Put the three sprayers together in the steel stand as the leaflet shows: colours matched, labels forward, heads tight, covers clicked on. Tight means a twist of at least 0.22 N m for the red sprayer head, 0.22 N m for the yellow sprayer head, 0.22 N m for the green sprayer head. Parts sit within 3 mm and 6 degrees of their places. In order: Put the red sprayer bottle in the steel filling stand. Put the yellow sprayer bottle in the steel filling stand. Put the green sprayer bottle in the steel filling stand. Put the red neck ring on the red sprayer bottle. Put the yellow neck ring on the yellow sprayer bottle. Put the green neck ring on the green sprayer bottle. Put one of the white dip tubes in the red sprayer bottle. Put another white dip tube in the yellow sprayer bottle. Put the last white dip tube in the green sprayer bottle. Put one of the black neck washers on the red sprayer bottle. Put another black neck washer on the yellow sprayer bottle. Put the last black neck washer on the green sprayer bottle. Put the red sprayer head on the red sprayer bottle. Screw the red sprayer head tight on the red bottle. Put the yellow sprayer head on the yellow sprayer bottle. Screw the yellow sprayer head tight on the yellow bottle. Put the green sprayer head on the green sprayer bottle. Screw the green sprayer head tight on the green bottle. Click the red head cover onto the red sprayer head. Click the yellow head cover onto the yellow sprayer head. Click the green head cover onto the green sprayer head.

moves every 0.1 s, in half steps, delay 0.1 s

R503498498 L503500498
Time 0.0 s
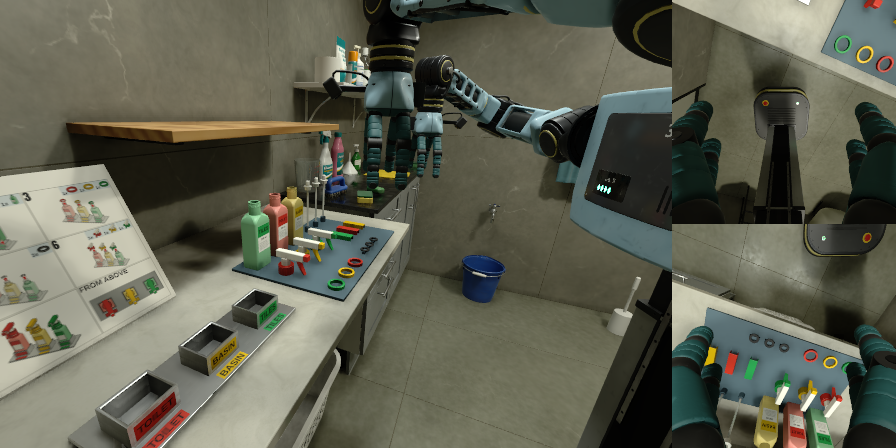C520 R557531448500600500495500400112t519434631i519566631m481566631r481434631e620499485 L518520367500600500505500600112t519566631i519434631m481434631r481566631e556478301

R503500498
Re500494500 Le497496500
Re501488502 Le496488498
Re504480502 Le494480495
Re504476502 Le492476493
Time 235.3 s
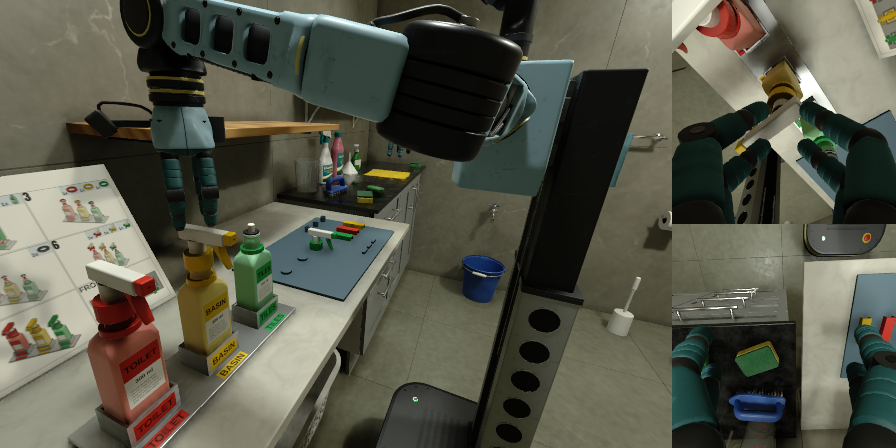C520 R561531538500600500456500410112t519434631i519566631m481566631r481434631e635493548 L453533349500600500443500582024t519520631i519480631m481480631r481520631e522496320

L504498499500356500500
L504498499500356500500
L503498500500356500500
L502500499500358500500
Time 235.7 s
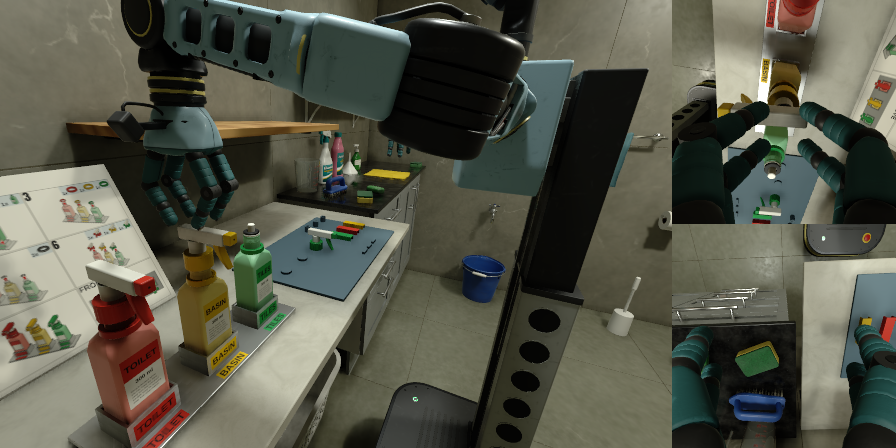C520 R561531538500600500456500410112t519434631i519566631m481566631r481434631e635493548 L454533349500600500401500516024t519520631i519480631m481480631r481520631e522496319

L502500499500358500500
L502500499500358500500
L503498500500356500500
L503502500500364500500
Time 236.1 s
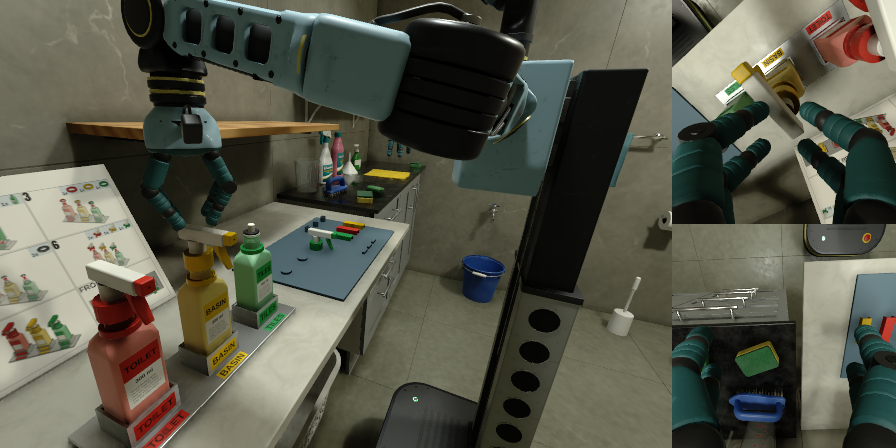C520 R561531538500600500456500410112t519434631i519566631m481566631r481434631e635493548 L453533349500600500420500441024t519520631i519480631m481480631r481520631e522496319

L503520500500408500500
L503538500500464500500
L504538499500534500500
L503524500500590500500
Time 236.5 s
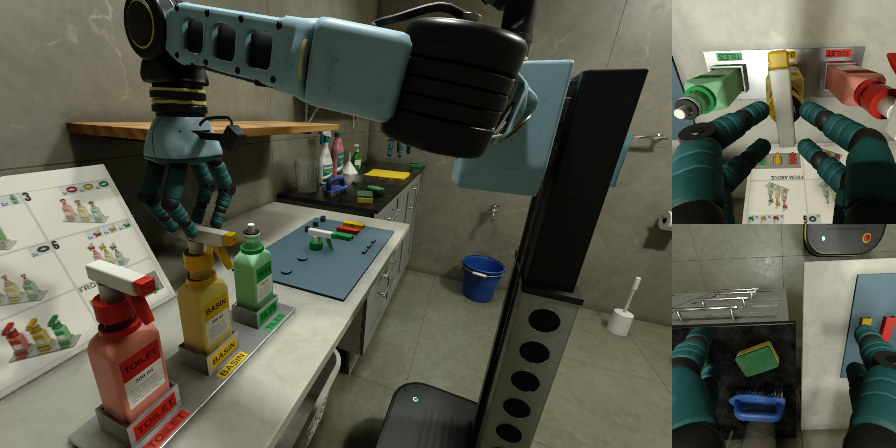C520 R561531538500600500456500410112t519434631i519566631m481566631r481434631e635493548 L453537349500600500455500411024t519520631i519480631m481480631r481520631e523495319

L502508499500624500500
L502502499500640500500r500499500
L502500499500644500500
L503500500500646500500
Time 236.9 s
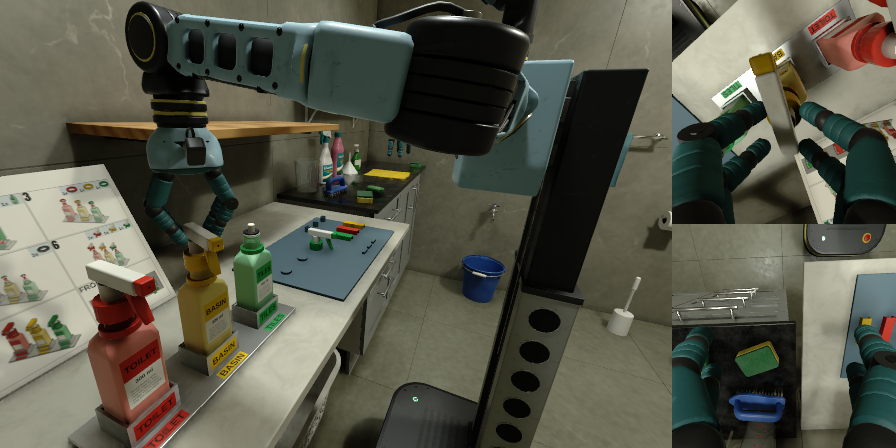C520 R561531538500600500456500410112t519434631i519566631m481566631r481434631e635493548 L453539349500600500410500457025t519520631i519480631m481480631r481521631e523495319

L503500500500646500500r500498500
L503500500500646500500
L503500500500646500500r500498500
L502500499500648500500
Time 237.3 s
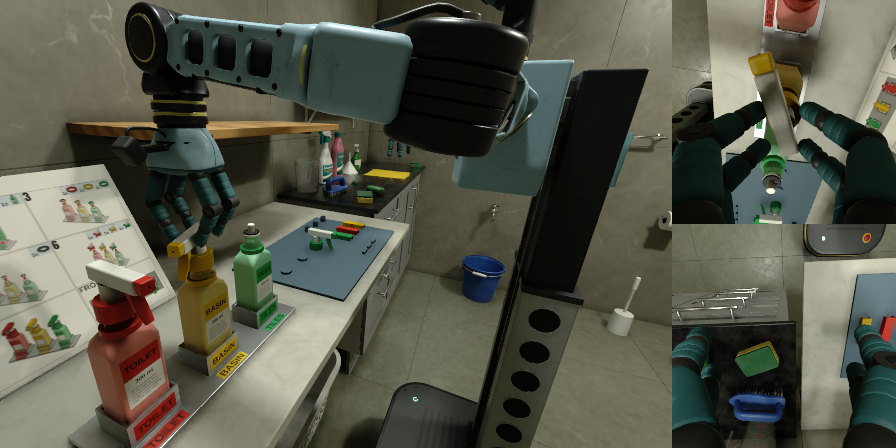C520 R561531538500600500456500410112t519434631i519566631m481566631r481434631e635493548 L453539349500600500407500537025t519520631i519479631m481480631r481521631e523495319

L502500499501648502500r500498500
L502500499501646502500
L503500500501646502500i500502500
L503500500500646500500
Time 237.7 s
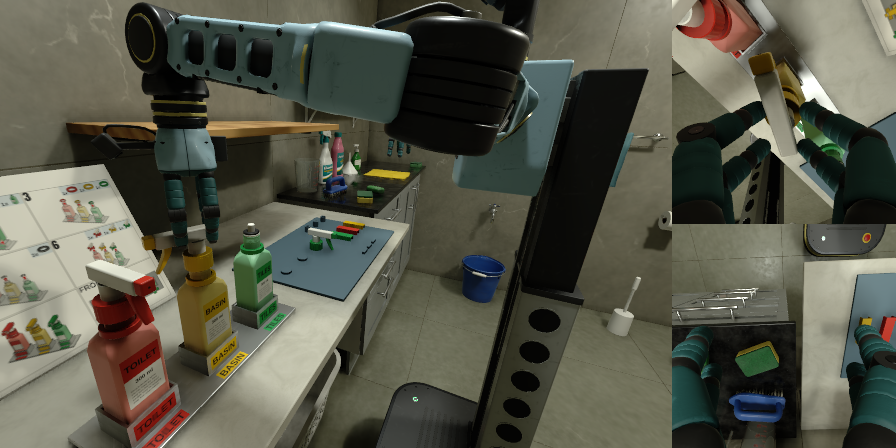C520 R561531538500600500456500410112t519434631i519566631m481566631r481434631e635493548 L453539349500600500464500593025t519520631i519479631m481480631r481520631e523495319

L502500499500646500500i500503499
L502500499500638500500
L502500499500600500500r500499499
L503500500500558500500
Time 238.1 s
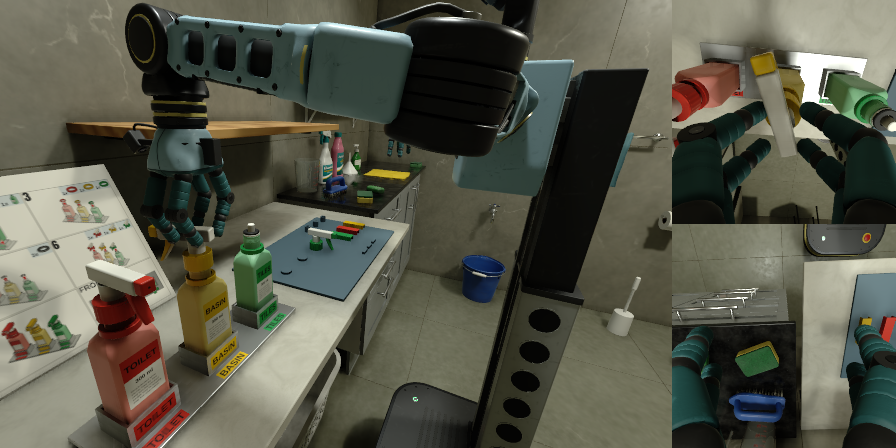C520 R561531538500600500456500410112t519434631i519566631m481566631r481434631e635493548 L453539349500600500541500591024t519520631i519480631m481480631r481520631e523495319

hold
hold
hold
hold
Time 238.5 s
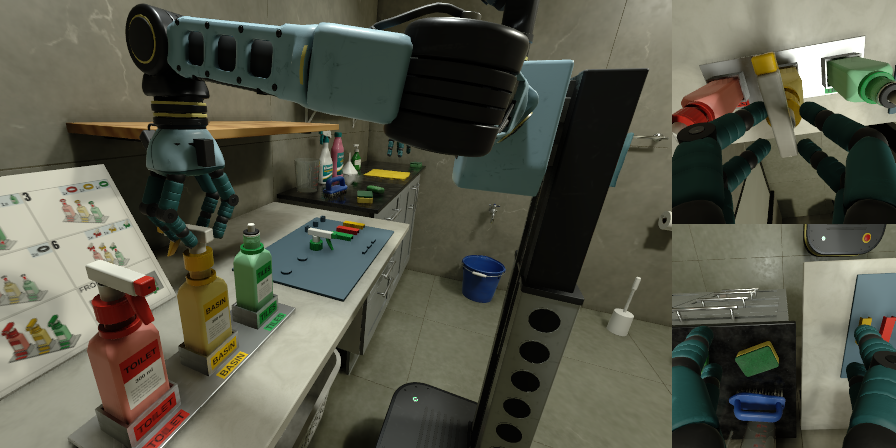C520 R561531538500600500456500410112t519434631i519566631m481566631r481434631e635493548 L453539349500600500556500583024t519520631i519480631m481480631r481520631e523495319

L502476499500486500500
L502458499500468500500r500499500
L502458499501430502500
L504474499500396500500i500500501
L504488499500372500500i500499500r500501500
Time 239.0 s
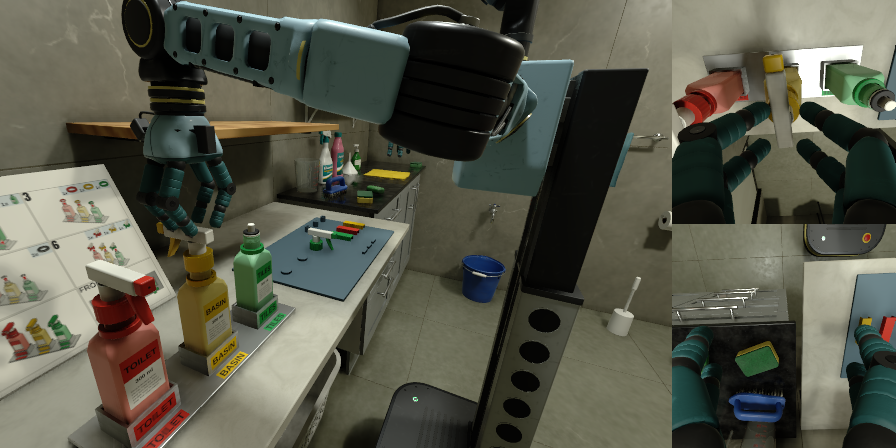C520 R561531538500600500456500410112t519434631i519566631m481566631r481434631e635493548 L453535349500600500542500591023t519520631i519481631m481480631r481519631e522496319

L503496500500362500500
L503498500500358500500i500499500
L503500500500358500500
L503498500500358500500
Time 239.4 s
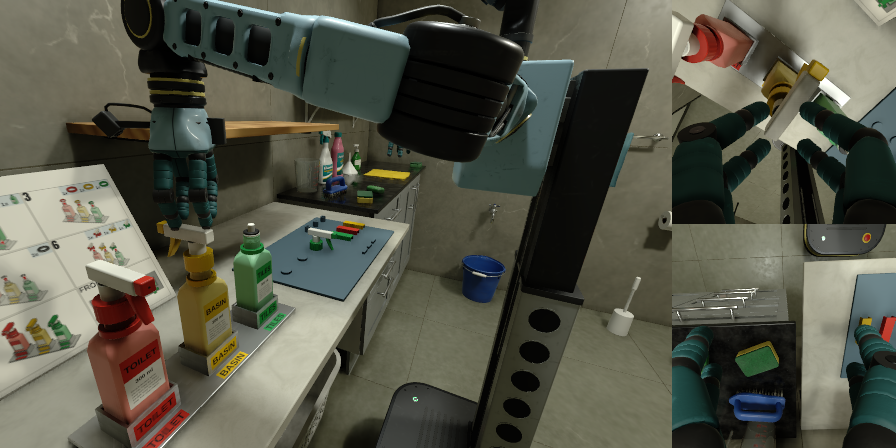C520 R561531538500600500456500410112t519434631i519566631m481566631r481434631e635493548 L453534349500600500470500595024t519520631i519480631m481480631r481520631e522496320

L503498500500358500500
L502498499500356500500
L502500499500356500500
L502500499500356500500
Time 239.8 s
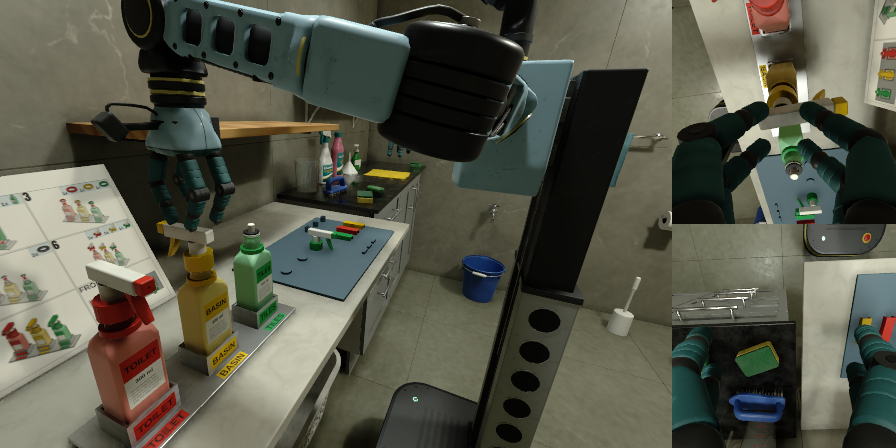C520 R561531538500600500456500410112t519434631i519566631m481566631r481434631e635493548 L453533349500600500411500545024t519520631i519480631m481480631r481520631e522496320

L503500500500358500500
L504498499500358500500
L504498499500358500500
L504498499500356500500
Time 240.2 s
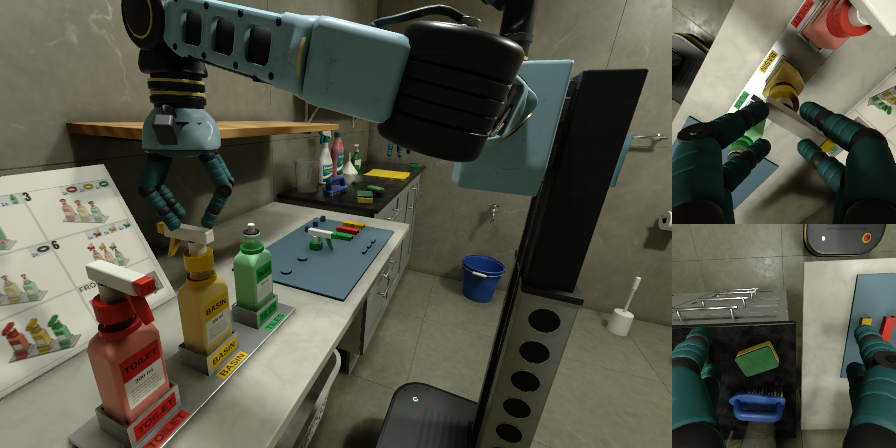C520 R561531538500600500456500410112t519434631i519566631m481566631r481434631e635493548 L453534349500600500406500467024t519520631i519480631m481480631r481520631e522496319

L503504500500366500500
L503522500502408499500
L503540500502462499500
L502538499500534500500
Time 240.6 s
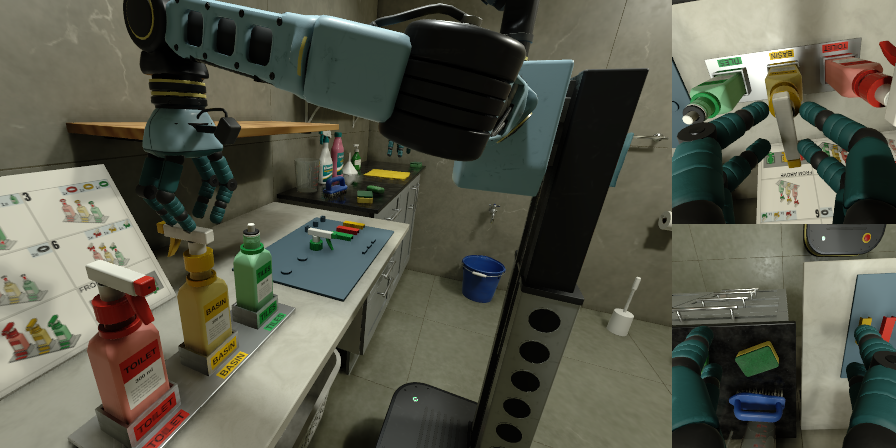C520 R561531538500600500456500410112t519434631i519566631m481566631r481434631e635493548 L453534349500600500452500412024t519520631i519480631m481480631r481520631e522496319

L502524499500590500500
L502508499500626500500
L503500500500640500500
L503500500500644500500
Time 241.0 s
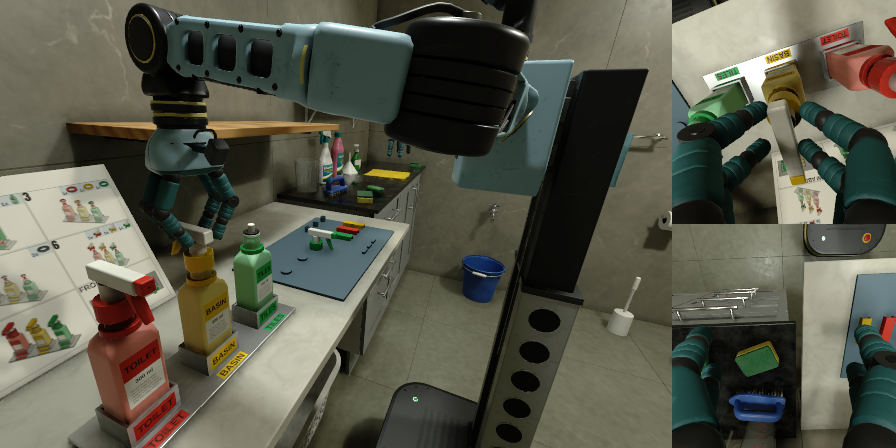C520 R561531538500600500456500410112t519434631i519566631m481566631r481434631e635493548 L453539349500600500426500432025t519520631i519480631m481480631r481521631e523495319

L503500500500646500500r500499500
L503500500500646500500
L502500499501646502500i500501500r500498501
L502500499501646502500
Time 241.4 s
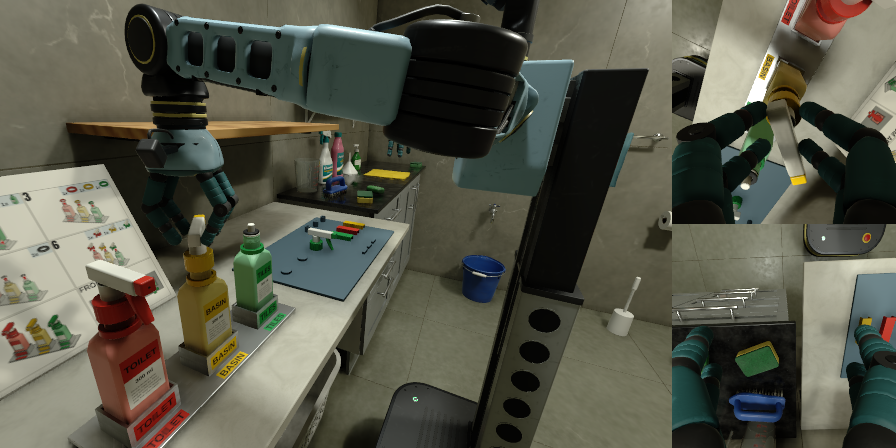C520 R561531538500600500456500410112t519434631i519566631m481566631r481434631e635493548 L453539349501600500400501507025t519520631i519479631m481480631r481521631e523496319

L502500499501646502500r500498500
L503500500498646501500i500502500
L503500500498646501500
L502500499500646500500
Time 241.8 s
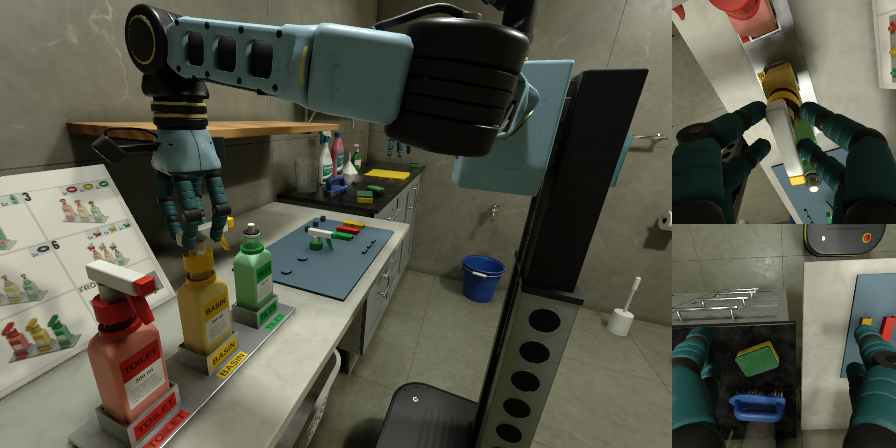C520 R561531538500600500456500410112t519434631i519566631m481566631r481434631e635493548 L453539349500600500437500578025t519520631i519479631m481480631r481520632e523495319

L502500499500646500500i500503499
L502500499500646500500
L503500500500640500500
L503500500500602500500
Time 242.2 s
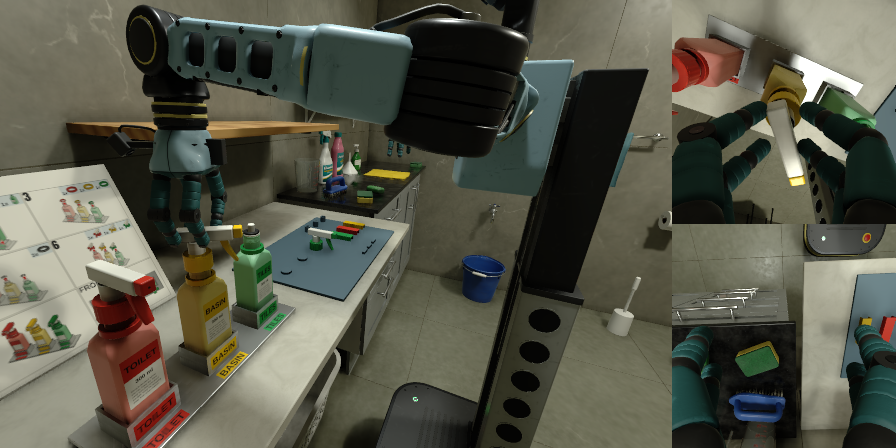C520 R561531538500600500456500410112t519434631i519566631m481566631r481434631e635493548 L453540349500600500514500599025t519520631i519480631m481480631r481520631e523495319

hold
hold
Lr500499499
L502498499500502500500
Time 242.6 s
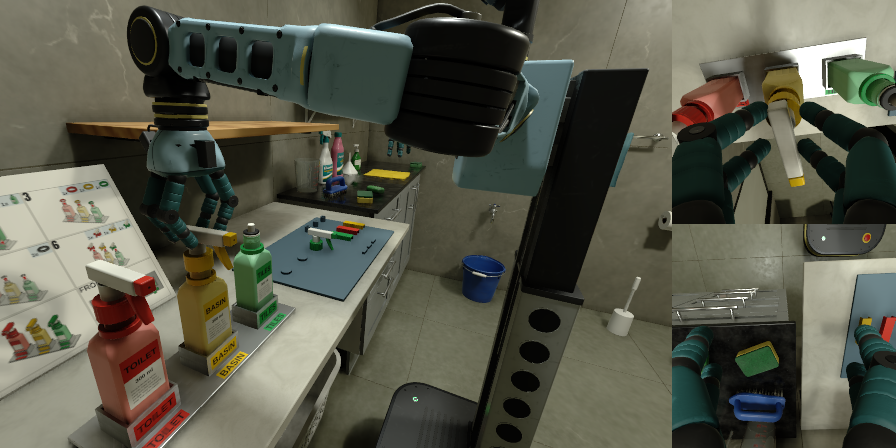C520 R561531538500600500456500410112t519434631i519566631m481566631r481434631e635493548 L453540349500600500555500584024t519520631i519480631m481480631r481520631e523495319

hold
hold
hold
L504476499500486500500
L504458499500468500500r500498500
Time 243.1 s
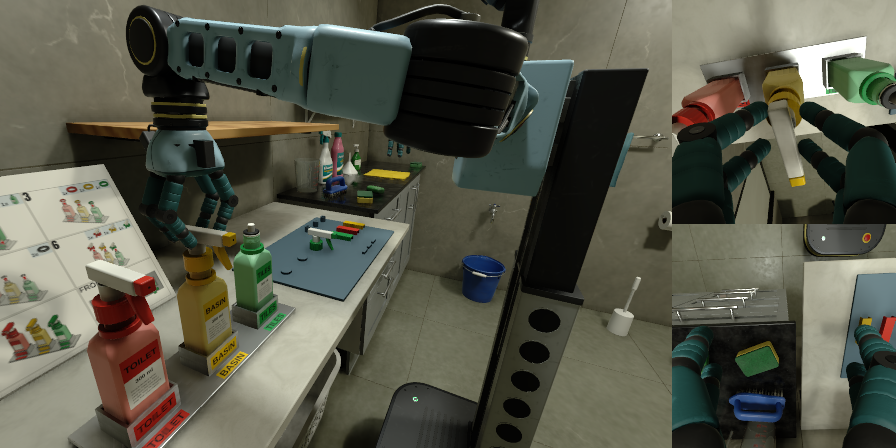C520 R561531538500600500456500410112t519434631i519566631m481566631r481434631e635493548 L453540349500600500555500583024t519520631i519480631m481480631r481521631e523495319

L504458499501430502500
L503474500500398500500i500500501r500499500
L503490500500372500500i500499500r500501500
L503498500500362500500
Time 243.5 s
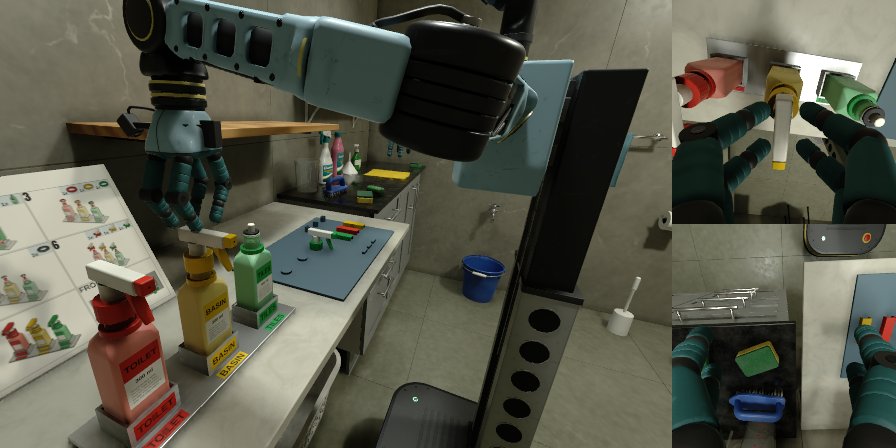C520 R561531538500600500456500410112t519434631i519566631m481566631r481434631e635493548 L454534349500600500519500598023t519520631i519481631m481480631r481519631e522496319

L502500499500358500500i500499500
L502498499500358500500
L503498500500358500500
L503498500500358500500
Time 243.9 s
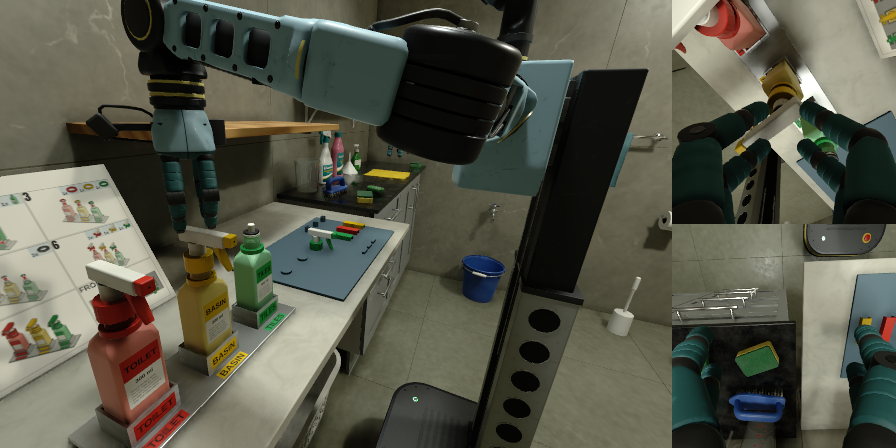C520 R561531538500600500456500410112t519434631i519566631m481566631r481434631e635493548 L453534349500600500443500582024t519520631i519480631m481480631r481520631e522496320

L503500500500356500500
L504500499500356500500
L504500499500356500500
L504498499500358500500
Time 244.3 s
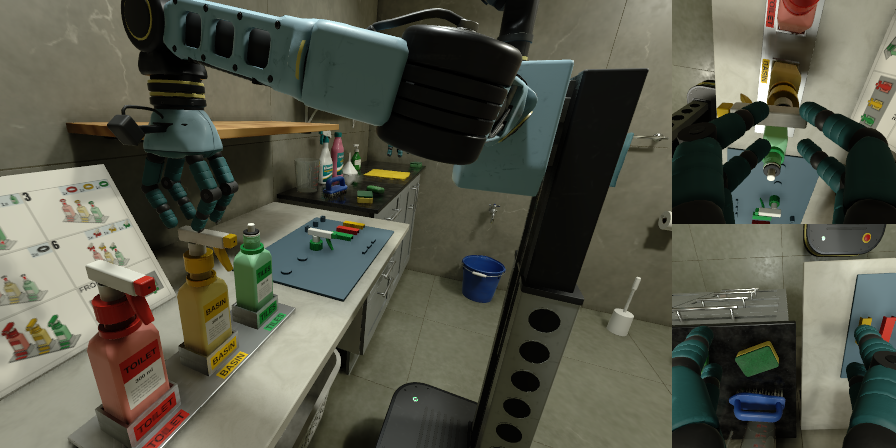C520 R561531538500600500456500410112t519434631i519566631m481566631r481434631e635493548 L453534349500600500401500516024t519520631i519480631m481480631r481520631e522496320

L502498499500358500500
L502498499500358500500
L502498499500358500500
L503502500500366500500
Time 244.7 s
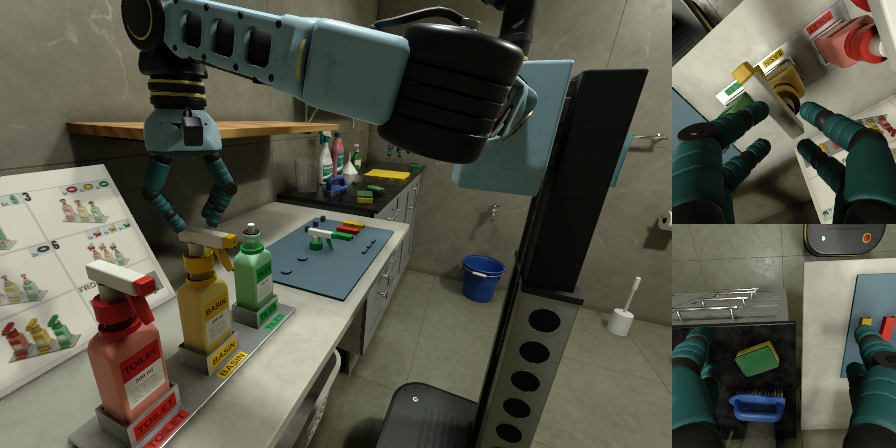C520 R561531538500600500456500410112t519434631i519566631m481566631r481434631e635493548 L453534349500600500420500440024t519520631i519480631m481480631r481520631e522496320

L503522500500406500500
L503540500500462500500
L504538499500534500500
L503522500500590500500
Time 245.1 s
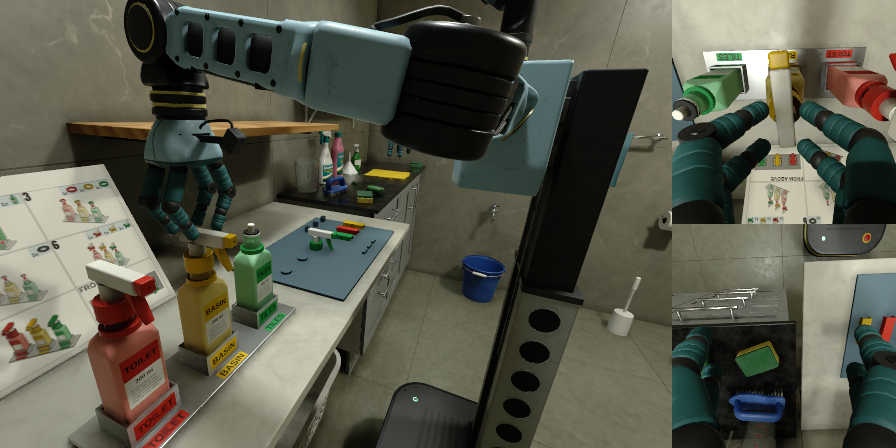C520 R561531538500600500456500410112t519434631i519566631m481566631r481434631e635493548 L453538349500600500455500411024t519520631i519480631m481480631r481520631e523496319

L502508499500626500500
L502502499500640500500
L502502499500644500500
L503500500500646500500r500499500
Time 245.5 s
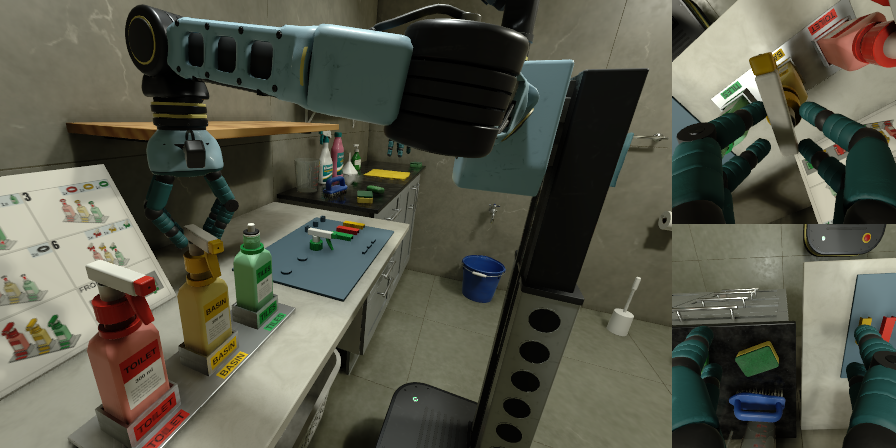C520 R561531538500600500456500410112t519434631i519566631m481566631r481434631e635493548 L453540349500600500410500457025t519520631i519479631m481480631r481521631e523496319

L503500500500646500500
L503500500500646500500
L503500500501646502500
L503500500501646502500i500502500r500498501
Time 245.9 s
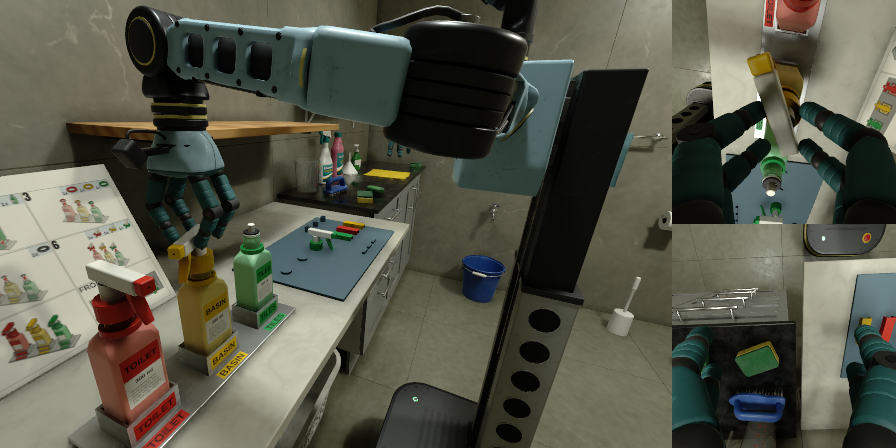C520 R561531538500600500456500410112t519434631i519566631m481566631r481434631e635493548 L453540349501600500407501537025t519520631i519479631m481480631r481521631e523496319

L502500499501646502500r500498500
L502500499500646500500
L502500499500646500500i500503499
L502500499500648500500
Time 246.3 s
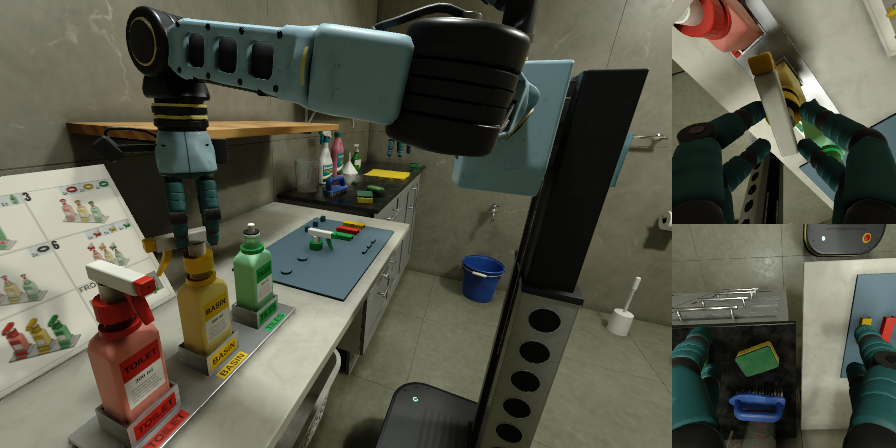C520 R561531538500600500456500410112t519434631i519566631m481566631r481434631e635493548 L454540349500600500463500593025t519520631i519479632m481480631r481520631e523495319

L502500499500648500500r500498500
L503500500500640500500
L503500500501600502500
L503500500501556502500r500498499
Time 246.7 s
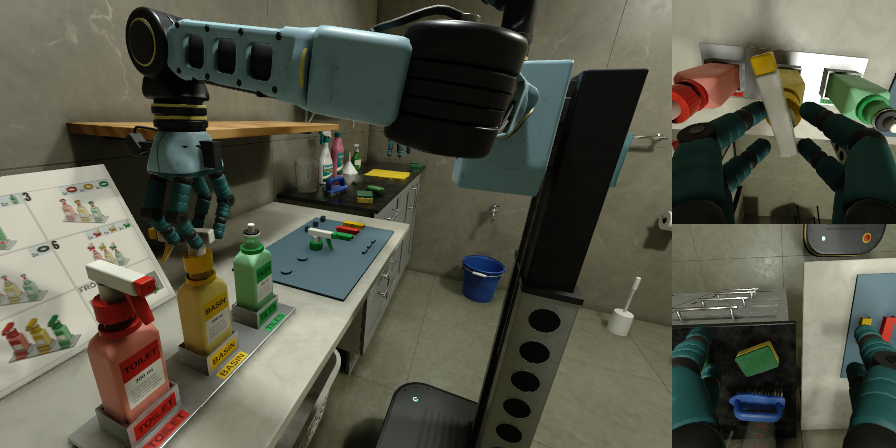C520 R561531538500600500456500410112t519434631i519566631m481566631r481434631e635493548 L453540349500600500542500591024t519520631i519480631m481480631r481520632e523496319

hold
L502498499500506500500
hold
hold
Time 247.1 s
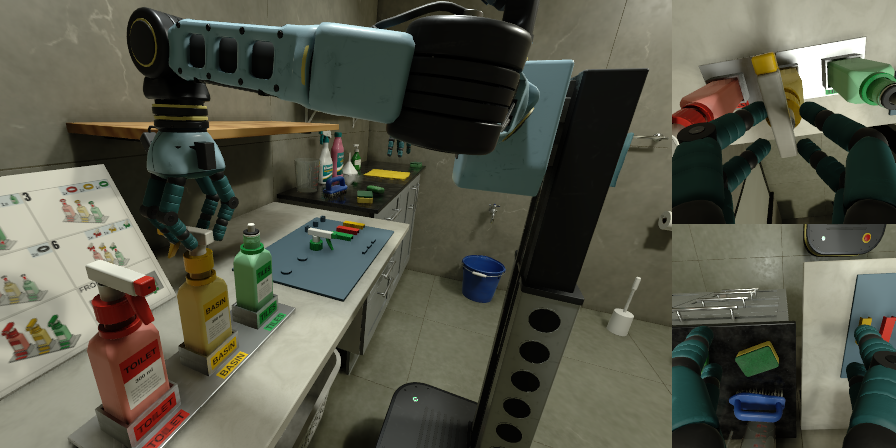C520 R561531538500600500456500410112t519434631i519566631m481566631r481434631e635493548 L453540349500600500555500583024t519520631i519480631m481480631r481520631e523495319

hold
L504476499500486500500
L504458499500468500500
L503458500500430500500
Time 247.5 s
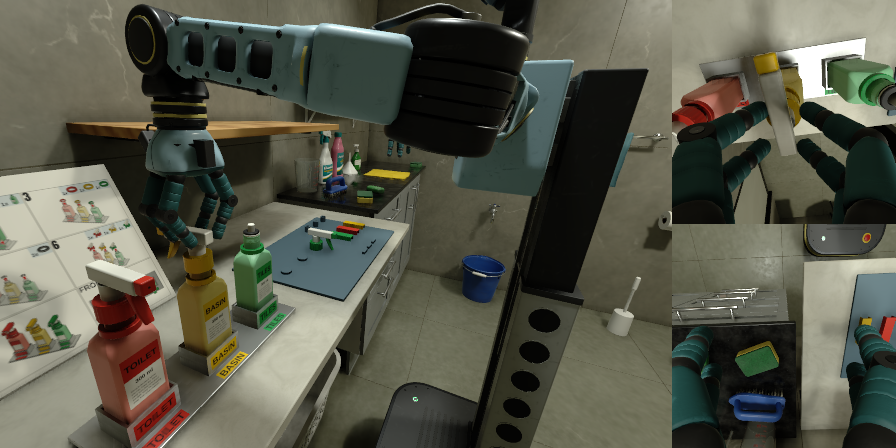C520 R561531538500600500456500410112t519434631i519566631m481566631r481434631e635493548 L453539349500600500552500585024t519520631i519480631m481480631r481520631e523495319

L503474500500396500500i500501500r500501500
L503490500500370500500i500499500
L503496500500360500500
L503498500500356500500
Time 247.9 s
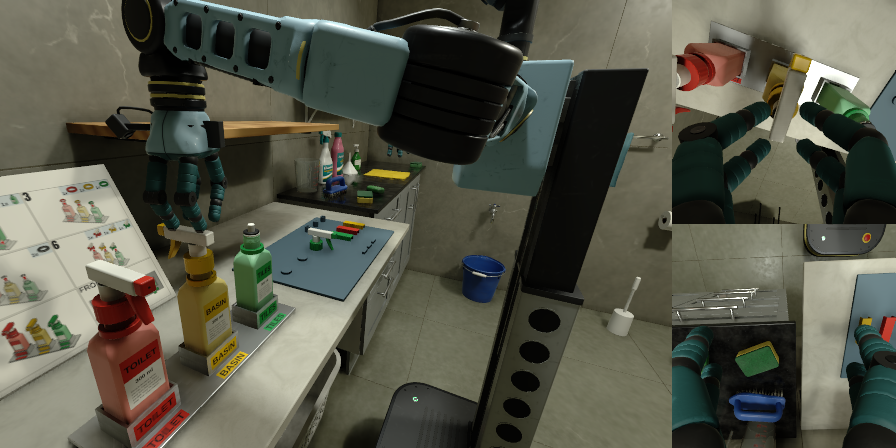C520 R561531538500600500456500410112t519434631i519566631m481566631r481434631e635493548 L453534349500600500499500600023t519520631i519481631m481480631r481520631e522496320

L503500500500356500500
L503500500500356500500
L503500498500356500500
L503498498500354500500
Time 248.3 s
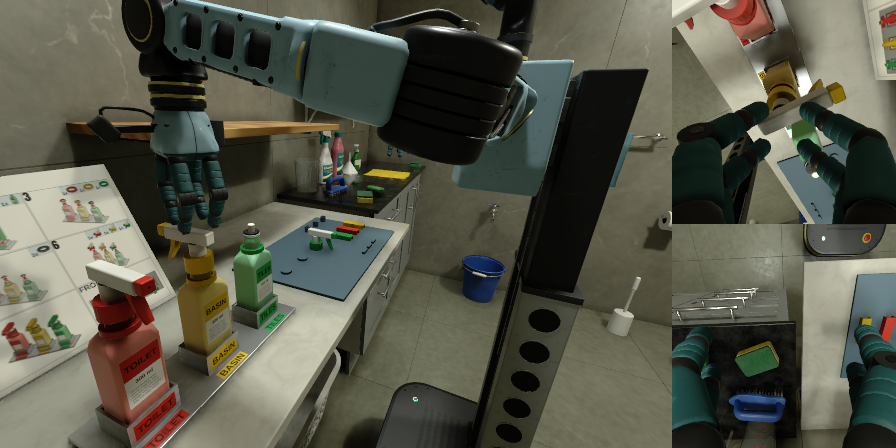C520 R561531538500600500456500410112t519434631i519566631m481566631r481434631e635493548 L453534349500600500427500568024t519520631i519480631m481480631r481520631e522497320

L503498498500354500500
L503498500500354500500
L503500500500354500500
L503500500500354500500
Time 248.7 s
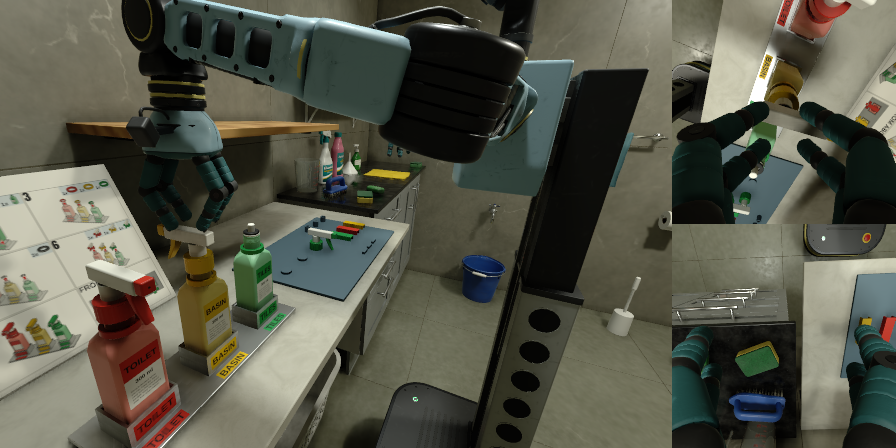C520 R561531538500600500456500410112t519434631i519566631m481566631r481434631e635493548 L453534349500600500400500493024t519520631i519480631m481480631r481520631e522496319

L503500500500356500500
L504498499500356500500
L504502499500362500500
L504520499500400500500
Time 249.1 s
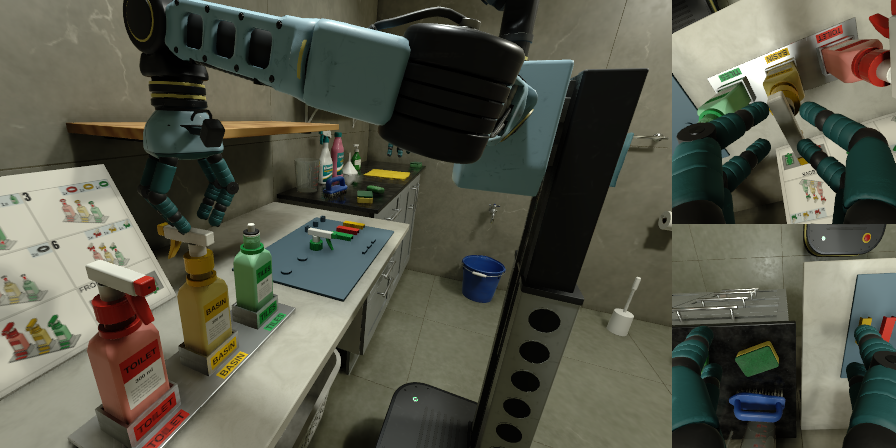C520 R561531538500600500456500410112t519434631i519566631m481566631r481434631e635493548 L453534349500600500437500423024t519520631i519480631m481480631r481520631e522496319

L503540500502444499500
L502538499
hold
L502508499500498500500
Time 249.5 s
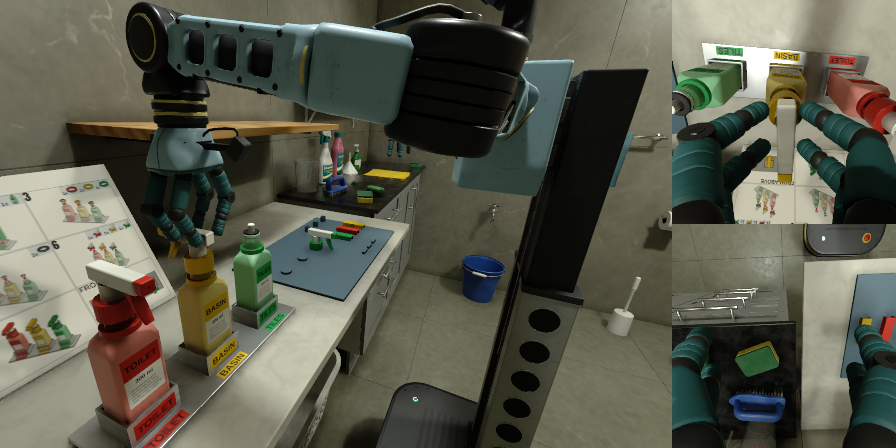C520 R561531538500600500456500410112t519434631i519566631m481566631r481434631e635493548 L453540349500600500466500406024t519520631i519480631m481480631r481520631e523495319

hold
hold
hold
Lt500495500i500504500m500504500r500496500
hold
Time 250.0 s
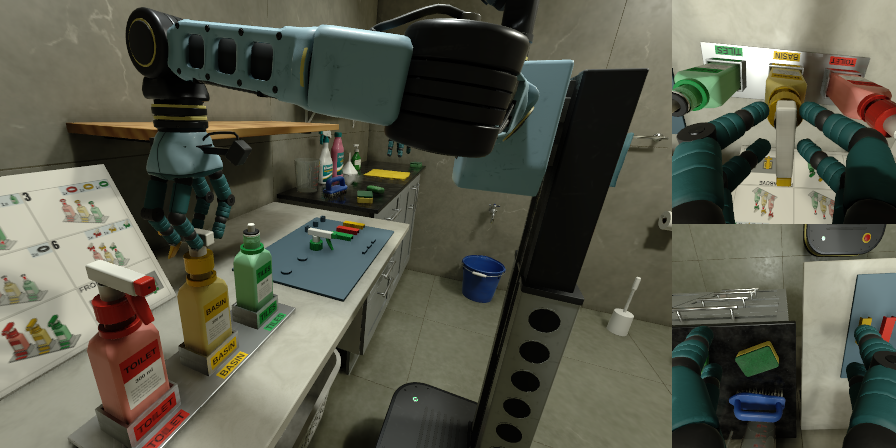C520 R561531538500600500456500410112t519434631i519566631m481566631r481434631e635493548 L453540349500600500467500406024t519520631i519480631m481480631r481520631e523495319

Lt500495500i500504500r500496500
Lt500495500i500504500m500504500r500496500
Lt500495500i500504500m500504500r500496500
Lt500500499i500501500r500496500
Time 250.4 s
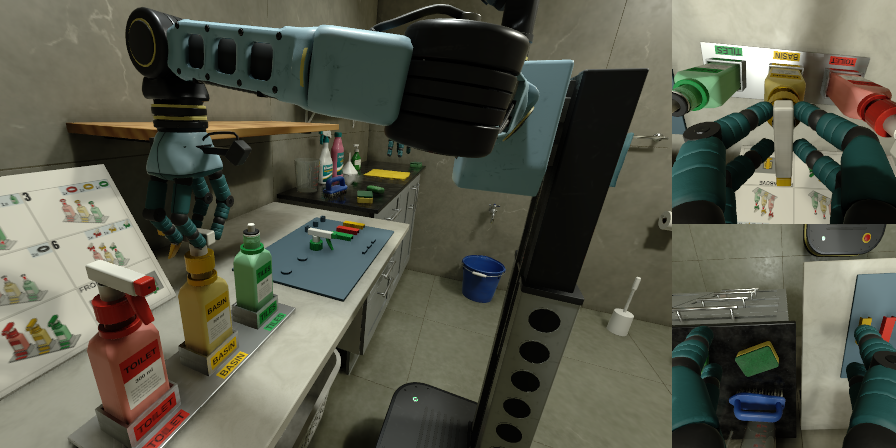C520 R561531538500600500456500410112t519434631i519566631m481566631r481434631e635493548 L453540349500600500467500406014t519514631i519484631m481485631r481515631e523495319

Lt500495498i500506498m500505498r500494498
Lt500486493i500520491m500519491r500481491
Lt500477489i500532482m500531482r500469482
Lt500476487i500535478m500534478r500466478
L504498499500522500500r500467479
L504498499500560500500
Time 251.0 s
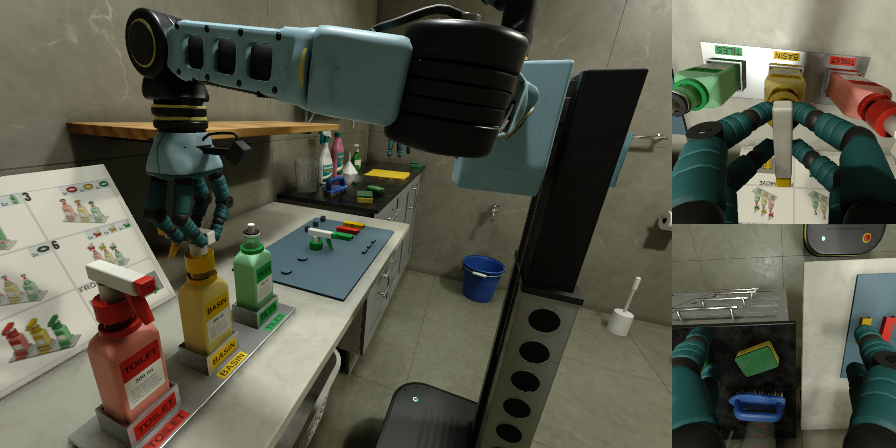C520 R561531538500600500456500410112t519434631i519566631m481566631r481434631e635493548 L453540349500600500467500406010t519512630i519486631m481487630r481512630e523495319

L503498500500596500500
L503498500500618500500
L503498500500626500500
L503498500501630502500
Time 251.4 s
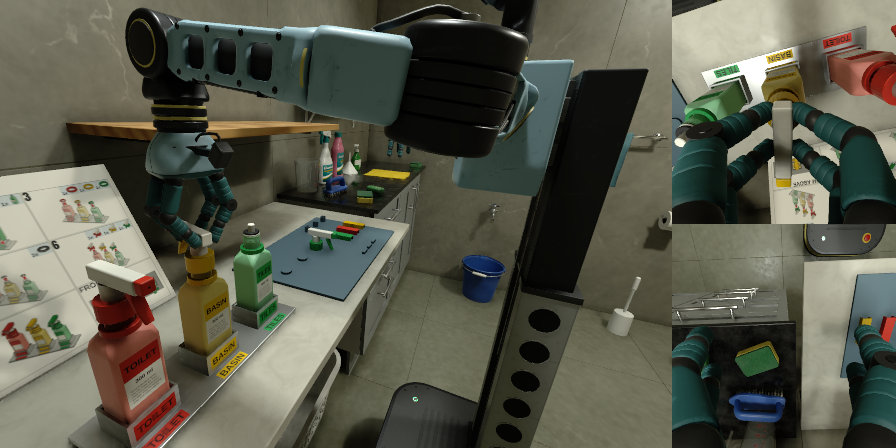C520 R561531538500600500456500410112t519434631i519566631m481566631r481434631e635493548 L453540349500600500431500428010t519512630i519486631m481487630r481512630e523496319

L503498500501630502500
L503498498501630502500
L502498499498630501500
L503498500498630501500
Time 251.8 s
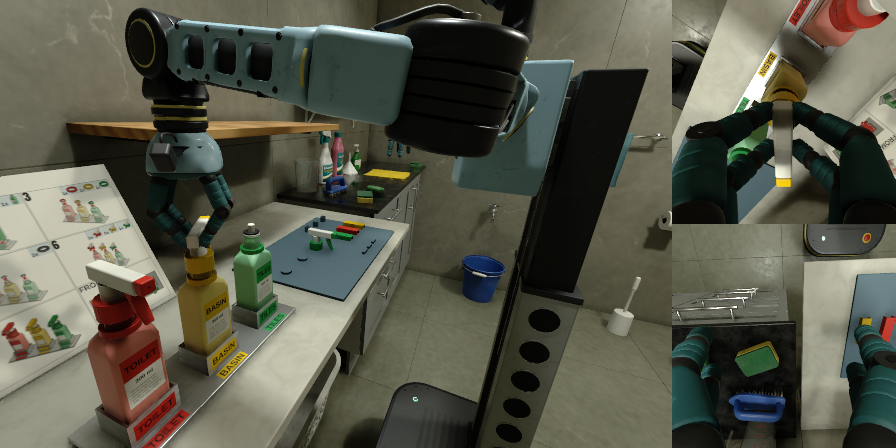C520 R561531538500600500456500410112t519434631i519566631m481566631r481434631e635493548 L453540349500600500400500492010t519512630i519486631m481487630r481512630e523495319

L503498500500630500500
L503498500501628502500
L503498500501628502500
L503500500501630502500
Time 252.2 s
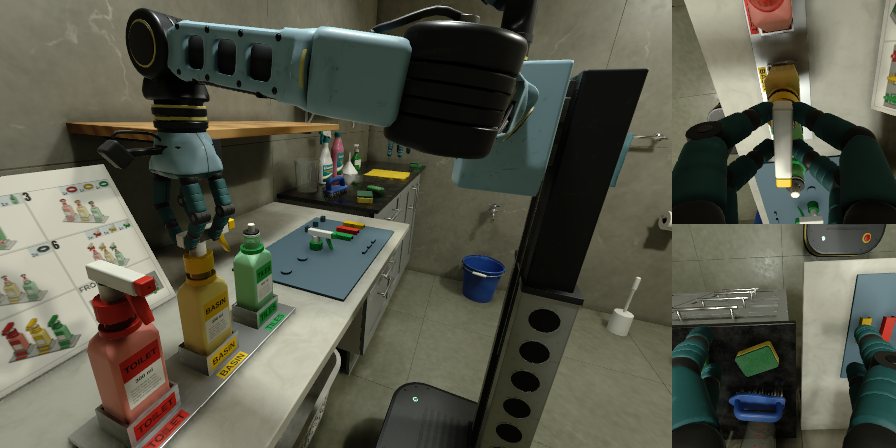C520 R561531538500600500456500410112t519434631i519566631m481566631r481434631e635493548 L453540349500600500420500560010t519512630i519486631m481487630r481512630e523496319

L503500500500630500500
L502498499500630500500
L502498499500624500500
L502498499501616502500
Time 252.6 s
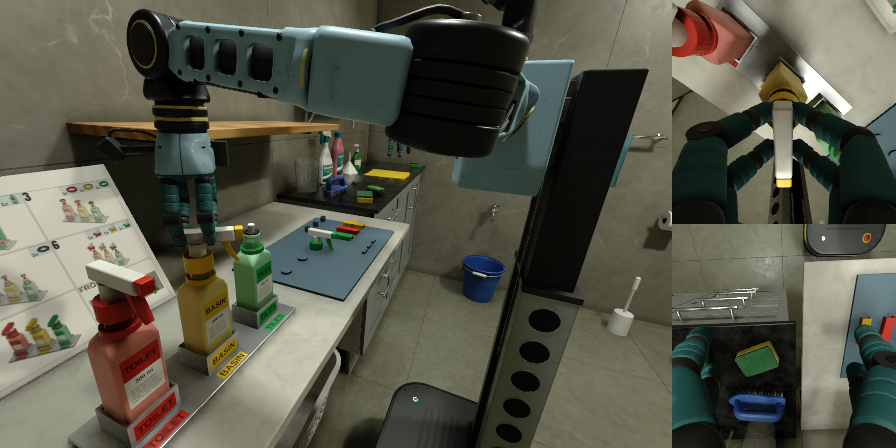C520 R561531538500600500456500410112t519434631i519566631m481566631r481434631e635493548 L454540349500600500481500598010t519512630i519486631m481487630r481512630e523496319

L503498500501598502500
L503498500501578502500
L503498500500560500500
L503498500500544500500t500479489i500535477m500532480r500466478
